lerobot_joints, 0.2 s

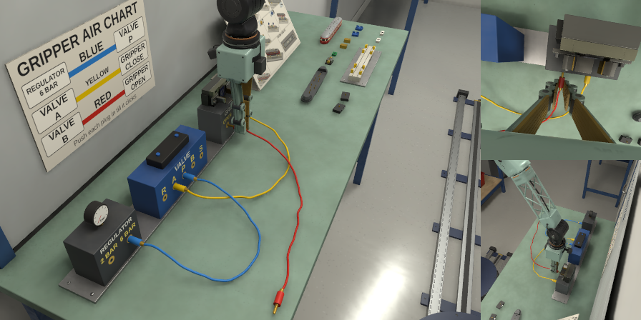R joints 57 49 96 0 36 -6, 485 -688 73, -1 1 -100, -78 -63 0, 13. Torso joints 227. Base. Camera 916 181 750, -34 -69 -64, -90 44 0
{"j1.pos": 56.5, "j2.pos": 49.0, "j3.pos": 95.6, "j4.pos": 0.0, "j5.pos": 36.1, "j6.pos": -5.7, "grip.pos": 7, "t1.pos": 227.4, "forward.pos": 0.0, "left.pos": 0.0, "turn_left.pos": 0.0}

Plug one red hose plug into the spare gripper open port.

{"j1.pos": 56.5, "j2.pos": 49.5, "j3.pos": 94.3, "j4.pos": 0.0, "j5.pos": 36.7, "j6.pos": -5.6, "grip.pos": 0, "t1.pos": 227.3, "forward.pos": 0.0, "left.pos": 0.0, "turn_left.pos": 0.0}
